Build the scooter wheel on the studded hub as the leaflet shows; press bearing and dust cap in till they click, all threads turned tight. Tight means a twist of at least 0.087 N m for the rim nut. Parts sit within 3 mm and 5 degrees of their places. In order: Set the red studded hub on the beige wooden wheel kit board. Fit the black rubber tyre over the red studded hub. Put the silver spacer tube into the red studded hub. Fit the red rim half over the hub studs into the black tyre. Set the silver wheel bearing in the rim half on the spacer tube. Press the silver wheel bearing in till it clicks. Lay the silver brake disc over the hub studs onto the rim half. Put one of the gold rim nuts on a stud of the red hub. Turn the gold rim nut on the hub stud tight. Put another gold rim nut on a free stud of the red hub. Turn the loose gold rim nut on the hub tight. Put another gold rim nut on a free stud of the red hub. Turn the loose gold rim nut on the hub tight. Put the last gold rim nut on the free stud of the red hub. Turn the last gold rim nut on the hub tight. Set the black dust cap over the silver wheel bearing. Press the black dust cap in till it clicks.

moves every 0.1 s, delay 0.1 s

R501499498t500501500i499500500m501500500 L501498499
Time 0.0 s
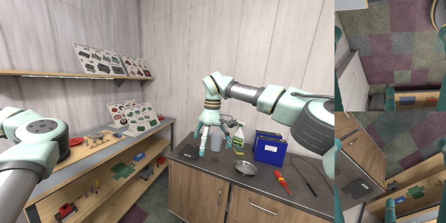C513 R544560361500600500400500510142t500418647i571541647m429541647e579518302 L356570324500600500600500491142t500582647i571459647m429459647e422534319 E505513

R506497487500495500500t500509500i492496500m508496500
R514493470500488500500t500512500i490494500m510494500
R522488453500481500500t500511500i491494500m509494500
R527486442500477500500t500508499i491495499m509495499
R529485437500475500500t500506500i491495500m509495500
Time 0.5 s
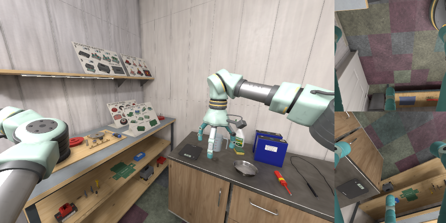C513 R547558353500600500400500498122t500431647i560535647m440534647e586517298 L356570324500600500600500491142t500582647i571459647m429459647e422534319 E505513

R529485436500475500500t500505500i491495500m509495500
R528485436500475500500t500506500i490494500m510494500
R528485437499475500500t500507500i490494500m510494500
R528485436499474500500t500508500i490494500m510494500
R529485436499474500500t500508500i490494500m510494500
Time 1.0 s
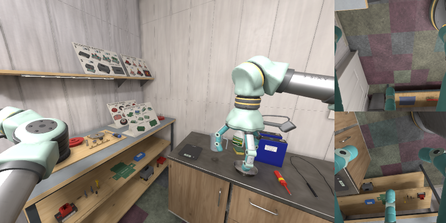C513 R557552330500600501406500466093t500441647i545526647m455526647e605513284 L356570324500600500600500491142t500582647i571459647m429459647e421534319 E505513

R529486436499474500500t500508500i490494500m510494500
R529486437499475500500t500508500i490494500m510494500
R523488448499479500500t500508500i489494500m511494500
R515492465t500511500i489494500m511494500
Rt500512500i489494500m511494500
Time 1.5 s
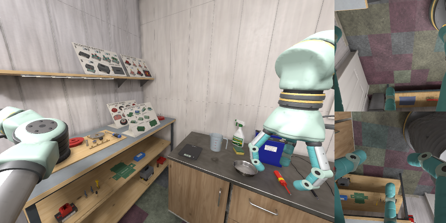C513 R567548308500600500421500438062t500454647i530518647m470518647e618512268 L356569324500600500600500491142t500582647i571459647m429459647e421534319 E505513

Rt500512500i489494500m511494500
R501499498500499500500t500512500i495497500m505497500
Rt500513500i495497500m505497500
Rt500513500
Rt500506498i490494496m510494496
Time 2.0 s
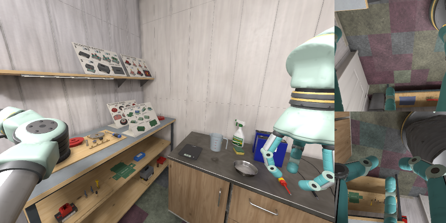C513 R569547305500600500424500435031t500473647i519511647m481511647e620512264 L356570324500600500600500491142t500582647i571459647m429459647e421534319 E505513

Rt500500499i499499500m501499500
R500499499t500502500i501500500m499500500 B501500502
B505499507
B511497515
B518496523
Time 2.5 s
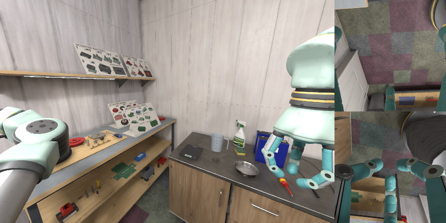C513 R569547306500600500424500435024t500479646i517510646m483510646e620512264 L356569324500600500600500491142t500582647i571459647m429459647e422534320 E505513

B524495531
B530494538
B535493546
L500499498 B540492552
B544491558
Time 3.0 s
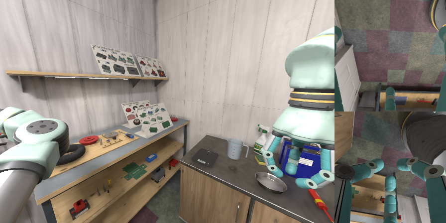C513 R569547306500600500424500435024t500480646i517510647m483510647e620512261 L356570325500600500600500491142t500582647i571459647m429459647e422534319 E505513

B548491564
B552491569
B555490573
B558489576
B561490580
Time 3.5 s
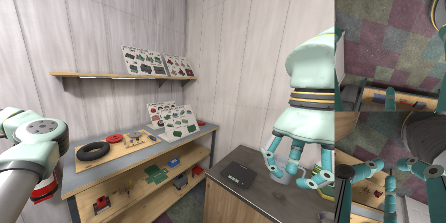C513 R568547306500600500424500435024t500480646i517510647m483510647e620512259 L356570324500600500600500491142t500582647i571459647m429459647e423534319 E505513

B563490582
B564490584
B564489584
B564489584
B563489583
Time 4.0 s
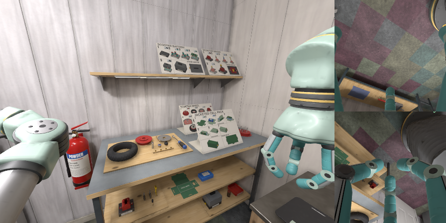C513 R568547306500600500424500435024t500480646i517510647m483510647e620512258 L356570324500600500600500491142t500582647i571459647m429459647e423534318 E505513

B562490581
B560490579
B558490576
B555490572
B551491567
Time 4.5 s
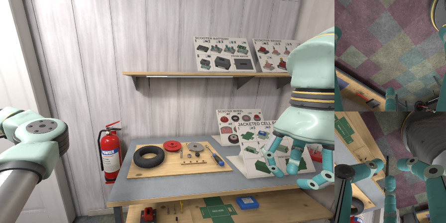C513 R568547305500600500424500435024t500480646i517510647m483510647e620512258 L356570324500600500600500491142t500582647i571459647m429459647e423534318 E505513

B547491563
B543492557
B538492551
B533493544
B528494537
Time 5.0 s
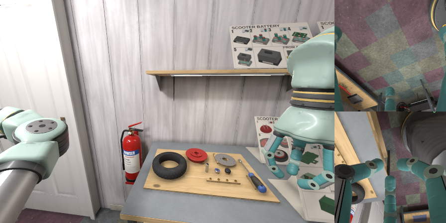C513 R568547305500600500424500435024t500480646i517510647m483510647e620512260 L356570324500600500600500491142t500582647i571459647m429459647e422534318 E505513

B522495529
B516497521
B510498514
B505498506
B504494501
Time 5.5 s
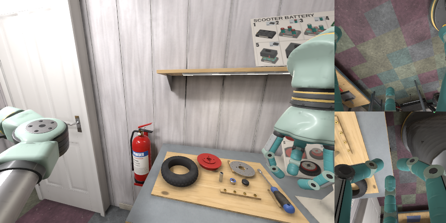C513 R568547305500600500424500435024t500480646i517510647m483510647e620512263 L356570323500600500600500491142t500582647i571459647m429459647e421534319 E505513

B508485499
B515474500
B521463500
B526454500
B530447500
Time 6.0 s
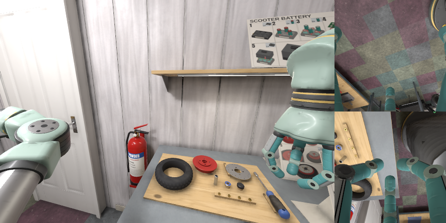C513 R570547306500600500424500435024t500480646i517510647m483510647e620513264 L357570325500600500600500491142t500582647i571459647m429459647e421534319 E505513

B533442500
B534440500
B534440500
B534441500
B532445500
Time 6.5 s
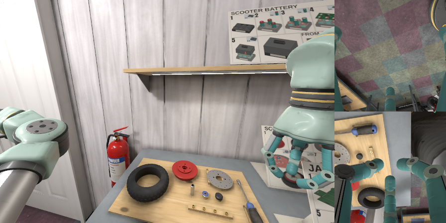C513 R568547305500600500424500435024t500480646i517510647m483510647e620512264 L356570324500600500600500491142t500582647i571459647m429459647e421534319 E505513

B528451500
B523459500
B518468500
B512479501
hold
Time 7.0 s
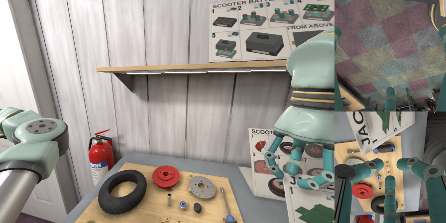C513 R568547305500600500424500435024t500480646i517510647m483510647e618512263 L355569324500600500600500491142t500582647i571459647m429459647e419534318 E505513

hold
hold
hold
hold
hold
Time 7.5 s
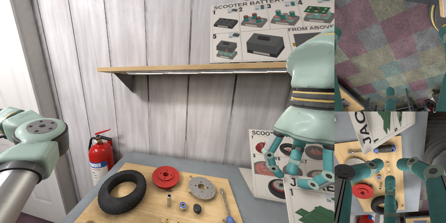C513 R569547305500600500424500435024t500480646i517510647m483510647e621512265 L356570324500600500600500491142t500582647i571459647m429459647e422534320 E505513

hold
hold
hold
E499500
E485505
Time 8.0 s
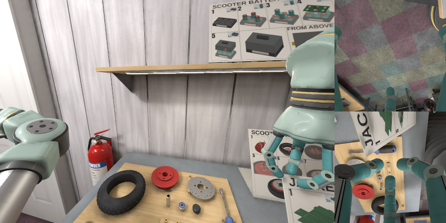C513 R568547305500600500424500435024t500480646i517510647m483510647e620512264 L356570324500600500600500491142t500582647i571459647m429459647e421534319 E505513

E458513
E423524
E390535
E366543
E355546
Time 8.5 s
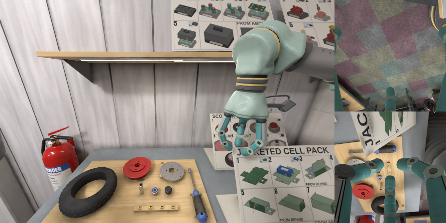C518 R542545323500600500447500415024t500480646i517510647m483510647e604510299 L334567276500600500598500521142t500582647i571459647m429459647e397532291 E488519

E360544
E379538
E411528
hold
hold
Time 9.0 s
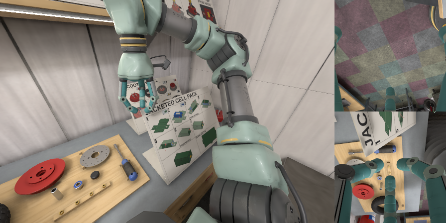C530 R478541330500600500508500400024t500480646i517510647m483510647e541506347 L338563169500600500566500575142t500582647i571459647m429459647e380528219 E451531

hold
hold
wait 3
R501498500 L501498500
R501494500e498495500 L501493500e500496501
R501486500e498487500 L501486500e500489501
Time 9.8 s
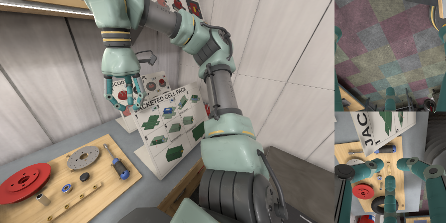C531 R473540328500600500513500401024t500480646i517510647m483510647e535506349 L341563160500600500562500578142t500582647i571459647m429459647e381527213 E448531

R501477499e498478500 L501476500e500479500
R502468499e498471499 L501468500e500472500
R502464499e498468499 L502464499e500468499
R501464500e498467499 L502464499e500468499
R501466500e498468500 L502466499e500469500
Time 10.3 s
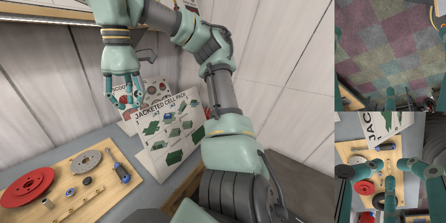C531 R473539328500600500513500401024t500480646i517510647m483510647e535506349 L341562160500600500562500578142t500582647i571459647m429459647e381528213 E448531

R501468500e498469500 L501467500e500470500
R501469500e498470500 L501469500e499472500
R501470499e498471500 L501469500e499472500
R502470499e498471500 L501469500e499472500
R502470499e498471501 L501470499e499473501
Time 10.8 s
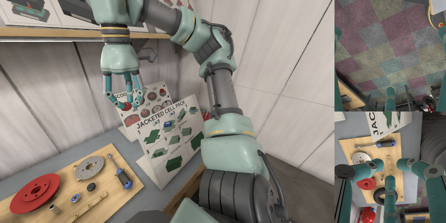C531 R472539329500600500513500401024t500480646i517510647m483510647e535506349 L341561160500600500562500578142t500582647i571459647m429459647e381527212 E448531

R502473499e498472502 L501472500e498474502
R501478500e498477504 L501478499e498480502
hold
R501493500
L502497500
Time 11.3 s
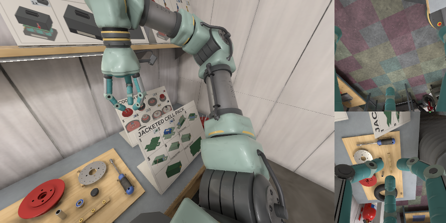C531 R473541329500600500513500401024t500480646i517510647m483510647e535506349 L341563160500600500562500578142t500582647i571459647m429459647e381528213 E448531

hold
hold
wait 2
R518513504500497500500
R534527510500494500500
R550540514500492500500
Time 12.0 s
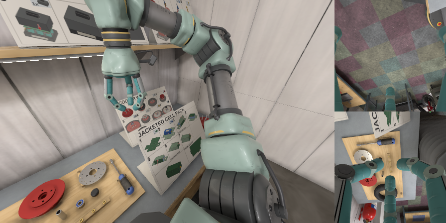C531 R474542329500600500514500401024t500480646i517510647m483510647e539508351 L341563160500600500562500578142t500582647i571459647m429459647e381527213 E448531

R557546517500491500500
R560547517500491500500
R559548517500490500500
R558547516500490500500
R558548515500490500500
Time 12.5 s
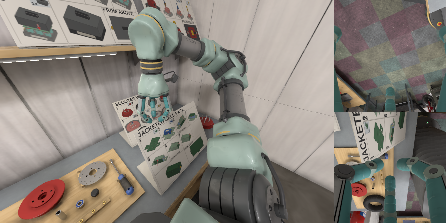C531 R492557335500600500524500403024t500480646i517510647m483510647e556522354 L341563160500600500562500578142t500582647i571459647m429459647e381527213 E448531

R558547516500490500500
R559545518500490500500
R559543521501490499500
R557540522502490499500
R550534521503491499500
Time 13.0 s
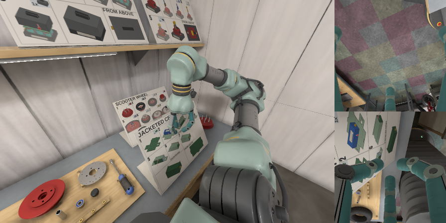C531 R514575342499600500536500407024t500480646i517510647m483510647e578545352 L341563160500600500562500578142t500582647i571459647m429459647e380527213 E448531

R543527518504492500500
R537521517504493500500
R538519518505493500500e535520469
R545521524507493499500e540516461
R553524530508492500500e545513451
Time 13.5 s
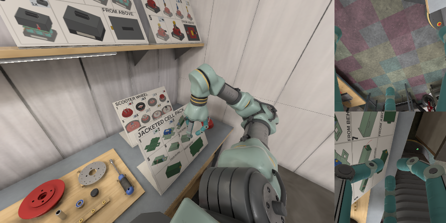C531 R530587349499600504546504411024t500480646i517510647m483510647e591563343 L341563161500600500562500578142t500582647i571459647m429459647e380527213 E448531

R559525534509491500500e547509444
R561526536510490500500e543502442
R560525538510489500500e536499446
R557525540510489500500e528503454
R551524544510490500500e518507467
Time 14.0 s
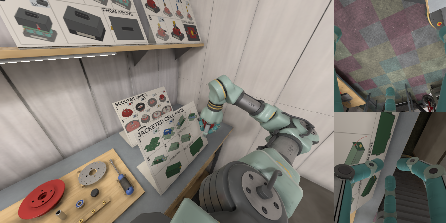C531 R552598364497599515557514419024t500480646i517510647m483510647e610567319 L341563161500600500562500578142t500582647i571459647m429459647e380528213 E448531

R545522547512491500500e511514476
R537519549515494501500e505519484 L500499499
R530516550518497502500e502526487
R523515552520499503500
R517513554521500504500
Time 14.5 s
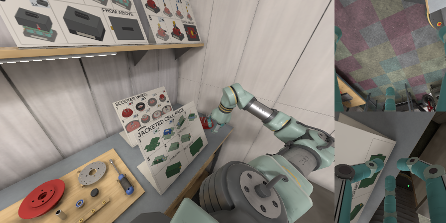C531 R567605380494596529564525428024t500480646i517510647m483510647e613571312 L341563161500600500562500578142t500582647i571459647m429459647e380528213 E448531

R513511557522500504500
R510510558522500504500e488531507
R509509560522500504500e486532509
R508509560522500504500e483533512
R508509560521500504500e481532513
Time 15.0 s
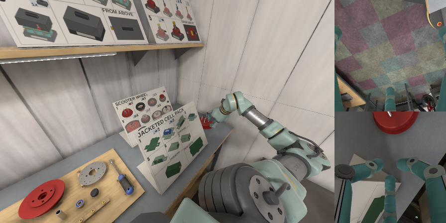C531 R572610405489583555563549439024t500480646i517510647m483510647e609585314 L341563161500600500562500578142t500582647i571459647m429459647e380528213 E448531

R507508554519500504500
R504505537514501502500
R502502520
hold
hold
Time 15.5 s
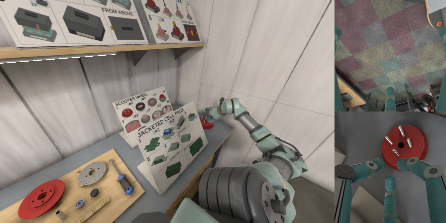C531 R574613421487571570561561449024t500480646i517510647m483510647e604591316 L341563161500600500562500578142t500582647i571459647m429459647e380528212 E448531

hold
hold
R500498499
hold
R500497498
R500496498
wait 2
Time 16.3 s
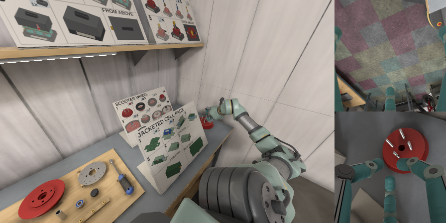C531 R574612422487570571560562450024t500480646i517510647m483510647e604592317 L341563161500600500562500578142t500582647i571459647m429459647e380528213 E448531

hold
R500507506500499501500
R499516513
R498524520
R498526523e486507516
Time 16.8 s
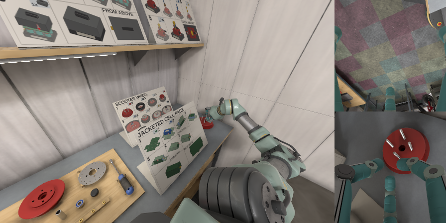C531 R574614423486570570560562450024t500480646i517510647m483510647e604592318 L341563161500600500562500578142t500582647i571459647m429459647e380528213 E448531

R497525522
R497522520
R497519517
R497516516
R497515515
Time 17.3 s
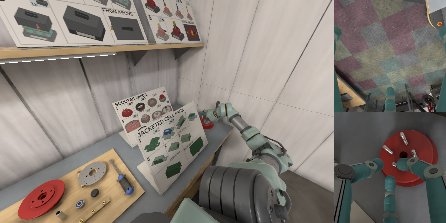C531 R573624431486570570560562450024t500480646i517510647m483510647e599594323 L341563161500600500562500578142t500582647i571459647m429459647e380528213 E448531

R497513514
R498509510
hold
hold
R501500500i502501501
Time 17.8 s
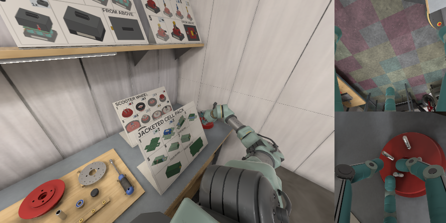C531 R572628437486570570560562450023t500480646i516509646m483510647e596594327 L341563161500600500562500578142t500582647i571459647m429459647e380528213 E448531

hold
hold
Rt500505500i497498500m504498500
Ri496498500
Rt500505500m504498500
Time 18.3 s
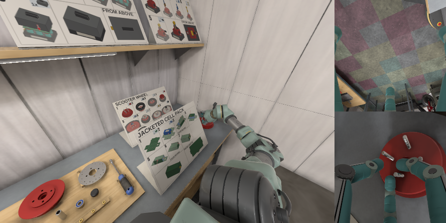C531 R572629437486570570560562450022t500481646i516509647m483510647e596595327 L341563161500600500562500578142t500582647i571459647m429459647e380528213 E448531

Rt500505500i496498500m504498500
Rt500505500i496498500m504498500
Rt500505500i496498500m504497500
Rt500505500i496497500m505497500
Rt500505500i496497500m505497500
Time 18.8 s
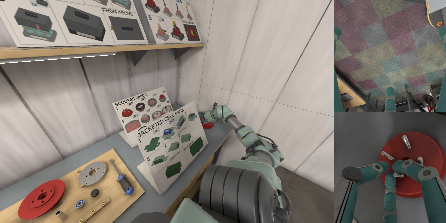C531 R572629437486570570560562450007t500489647i510506647m489506647e596595327 L341563161500600500562500578142t500582647i571459647m429459647e380528213 E448531

Rt500505500i496497500m505497500
Ri495497500m505497500
Rt500505498i494497497m506497497
Rt500506497i493496496m507496496
Rm507496496
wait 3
R501498496
R502498491
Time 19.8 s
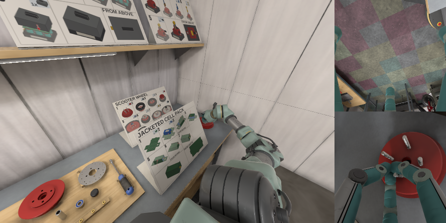C531 R572629437486570570560562450000t500494647i507504647m494504648e596595327 L341563161500600500562500578142t500582647i571459647m429459647e380528213 E448531

R505499483
R507499474m506497496
R510499466
R511499460t500505497
R512499458i493498497
